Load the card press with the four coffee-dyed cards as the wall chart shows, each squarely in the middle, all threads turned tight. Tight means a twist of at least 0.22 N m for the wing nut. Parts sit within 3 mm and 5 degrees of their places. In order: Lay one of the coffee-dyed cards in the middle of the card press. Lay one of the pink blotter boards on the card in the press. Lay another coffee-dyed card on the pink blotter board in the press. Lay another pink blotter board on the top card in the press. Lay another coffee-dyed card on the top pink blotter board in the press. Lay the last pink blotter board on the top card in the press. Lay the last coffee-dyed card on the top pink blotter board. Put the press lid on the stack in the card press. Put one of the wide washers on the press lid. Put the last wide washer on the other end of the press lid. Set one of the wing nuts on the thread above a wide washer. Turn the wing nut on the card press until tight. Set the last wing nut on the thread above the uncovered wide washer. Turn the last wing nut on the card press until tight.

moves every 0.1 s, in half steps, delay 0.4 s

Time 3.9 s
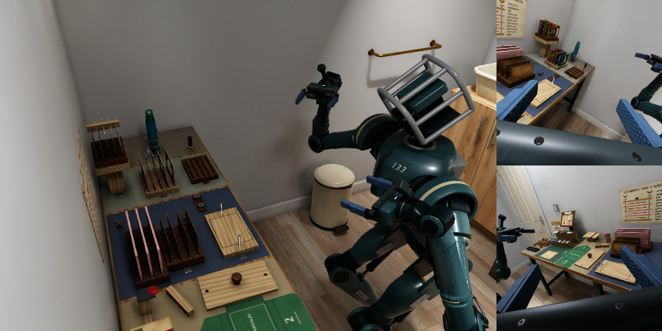C533 R553650581455508411411501545110e574720638 L566658465431513571570487570110e630719405

hold
R500498500 L500498500
R500490500e500490500 L500490500e500490500
R500480500e500480500 L500480500e500480500
R500470500e500470498 L500470500e500470502
R500462500e500462498 L500462500e500462500
R500454500e500454502 L500454500e500454498
R500448500e499446508 L500448500e499446494
R500452500e499450506 L500452500e499450496
R500458500e500458502 L500458500e500458498
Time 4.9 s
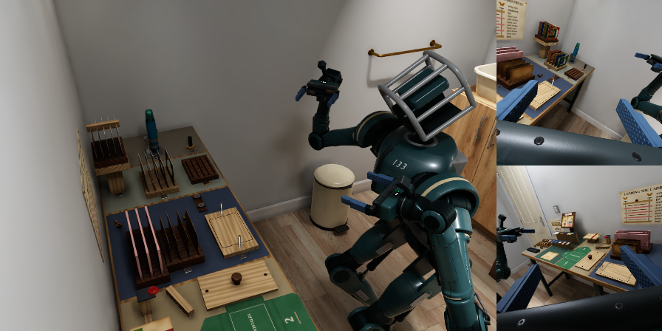C533 R552646581455508411411501545110e574716639 L566654465431513571570487570110e630714405

R500462500e500464498 L500462500e502464502
R500458500e500458500 L500458500e500458500
R500460500e500460500 L500460500e500460500
R500462500e500462498 L500462500e500464502
R500462500e500462498 L500462500e500462502
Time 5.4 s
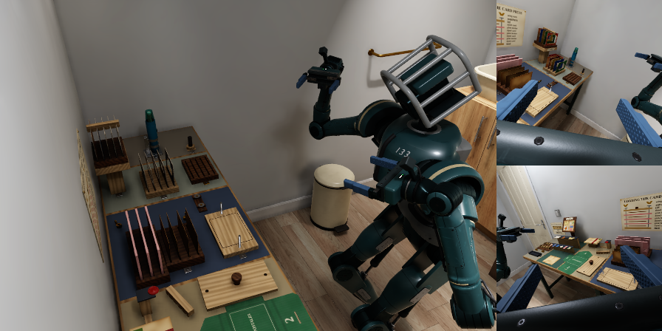C533 R552633581455508411411501545110e573703640 L566641465431513571570487570110e630701404

R500462500e500462498 L500462500e500462500
R500458500e500458500 L500458500e500458500
R500456500e500458500 L500458500e500458500
R500456500e500456500 L500456500e500456500
R500460500e500460500 L500458500e500460500
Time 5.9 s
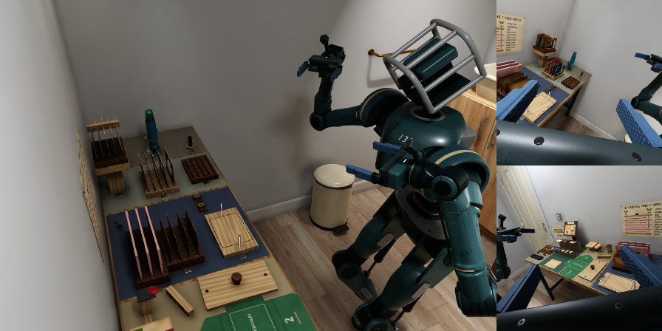C533 R552622581455508411411501545110e573692639 L566630465431513571570487570110e630690404

R500460500e500460500 L500460500e500460500
R500460500e500460500 L500460500e500462500
R500460500e500460500 L500460500e500460500
R500460500e500460500 L500460500e500460500
R500460500e500460500 L500460500e500460500
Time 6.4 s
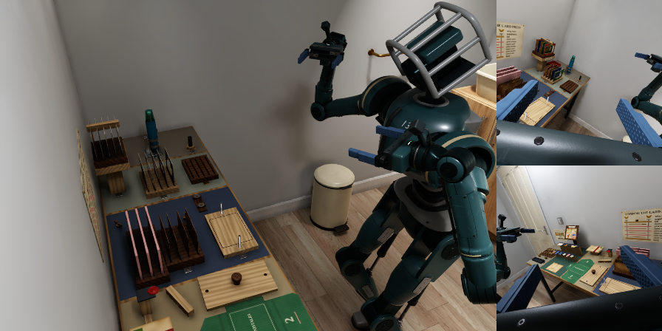C533 R552610581455508411411501545110e573680640 L566618465431513571570487570110e630678404

R500462500e500464498 L500462500e500464502
R500464500e501466496 L500464500e499466504
R500468500e501470492 L500468500e501470506
R500478500e501480494 L500478500e501480506
R500488500e500488498 L500488500e502488502
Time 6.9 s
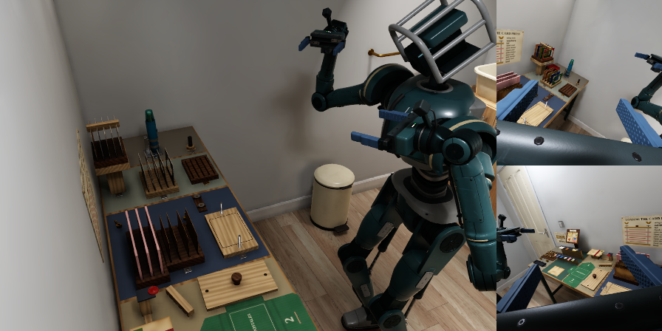C533 R552599581455508411411501545110e573669640 L566607465431513571570487570110e630667404

hold
hold
hold
B500499502
B501496505
